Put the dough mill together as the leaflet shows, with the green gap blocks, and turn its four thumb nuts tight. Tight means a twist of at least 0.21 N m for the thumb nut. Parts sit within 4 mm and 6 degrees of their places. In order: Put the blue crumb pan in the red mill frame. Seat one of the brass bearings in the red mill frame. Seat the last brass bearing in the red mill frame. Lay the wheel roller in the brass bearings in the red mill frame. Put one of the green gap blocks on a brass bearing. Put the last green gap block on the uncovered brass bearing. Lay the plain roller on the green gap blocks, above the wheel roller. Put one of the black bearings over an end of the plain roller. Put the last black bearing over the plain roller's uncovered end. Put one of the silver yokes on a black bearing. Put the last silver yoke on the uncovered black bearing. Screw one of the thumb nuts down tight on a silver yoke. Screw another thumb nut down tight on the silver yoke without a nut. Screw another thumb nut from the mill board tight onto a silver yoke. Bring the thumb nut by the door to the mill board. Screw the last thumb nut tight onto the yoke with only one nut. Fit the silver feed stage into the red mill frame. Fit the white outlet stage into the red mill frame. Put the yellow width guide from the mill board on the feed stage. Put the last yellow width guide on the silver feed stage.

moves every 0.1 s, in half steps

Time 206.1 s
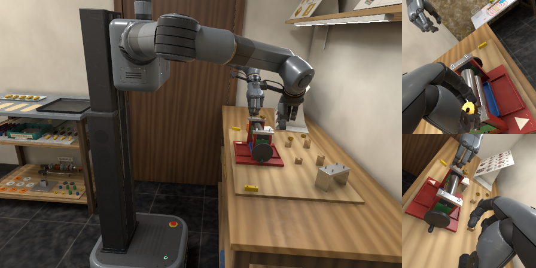C521 R573574461500600500531500595028t518516608i527577609m506544575r487540566e490504404 L563586543503600499488501599018t516470623i525438624m506434625r486457556e502526634

L500524502500504500500t504472490i499512496m500515494e503504497
L500522502502522500500t504470488i499513496m500517493e513504489
L500518502502546502500e523510479
L502508498500566502500t502470487i500506498m500520491e537514465
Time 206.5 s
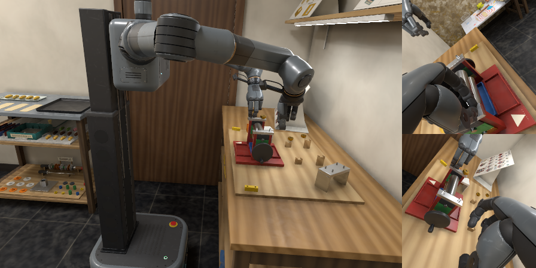C521 R573574461500600500531500595028t518516608i527577609m506544575r487540566e490504404 L562589544502600500504500600000t519457619i524446622m506445621r486457556e505527632

L501500496498574500500t501483492i499507497m500506498e543514456
L499502494500550500500t500489496i500506498m500502501r500500501
L499502494500520500500r500501501
L498502491t500489495i499509497m500499501
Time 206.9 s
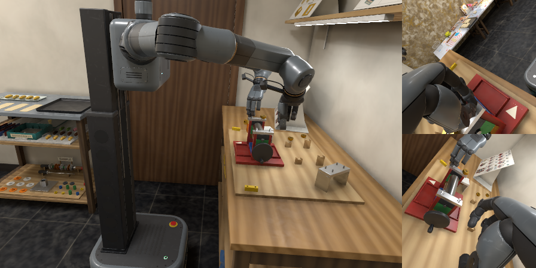C521 R573574461500600500531500595028t518516608i527577609m506544575r487540566e490504404 L563589544502600498539500592000t519453618i524444623m506452619r486457557e510528626

Lt501486494i499512496m500502500
Lt501484493i499513495
Li499514495m500503499
Lt501483492
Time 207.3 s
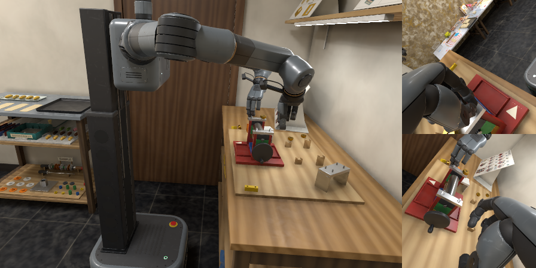C521 R573574461500600500531500595028t518516608i527577609m506544575r487540566e490504404 L563589544503600498539500592000t519453619i524444624m506452619r486458557e510528626

L499506494
hold
Lr500499499
hold
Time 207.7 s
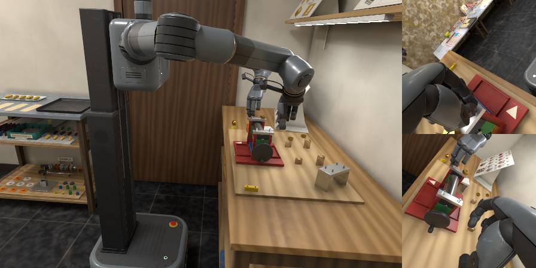C521 R573574461500600500531500595028t518516608i527577609m506544575r487540566e490504404 L563589544503600498539500592000t519453619i524444624m506452619r486457557e510528626

hold
hold
hold
hold
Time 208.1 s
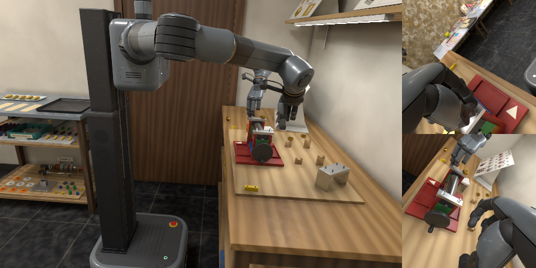C521 R573574461500600500531500595028t518516608i527577609m506544575r487540566e490504404 L563589544503600498539500592000t519453619i524444624m506452619r486457556e510528626

hold
hold
hold
hold
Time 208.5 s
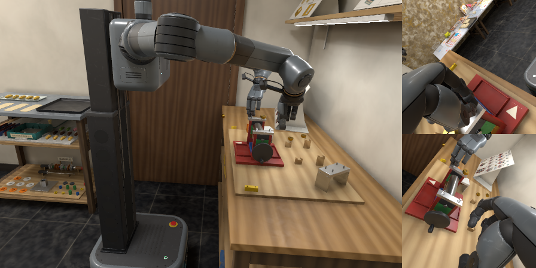C521 R573574461500600500531500595028t518516608i527577609m506544575r487540566e490504404 L563589544503600498539500592000t519453619i524444624m506452619r486457556e510528626

hold
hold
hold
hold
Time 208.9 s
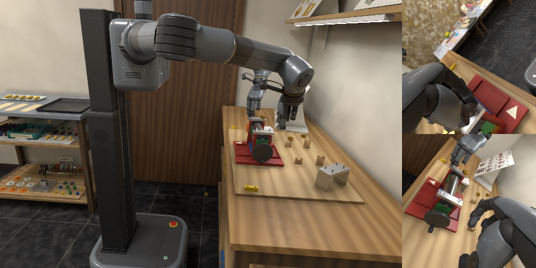C521 R573574461500600500531500595028t518516608i527577609m506544575r487540566e490504404 L563589544503600498539500592000t519453619i524444624m506452619r486457556e510528626

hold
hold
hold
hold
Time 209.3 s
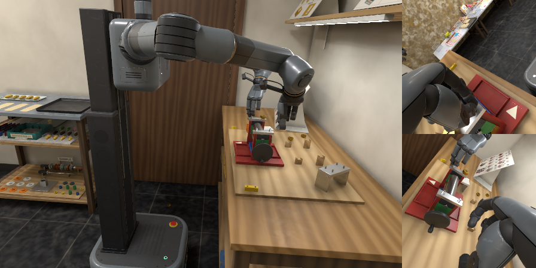C521 R573574461500600500531500595028t518516608i527577609m506544575r487540566e490504404 L563589544503600498539500592000t519453619i524444624m506452619r486457556e510528626

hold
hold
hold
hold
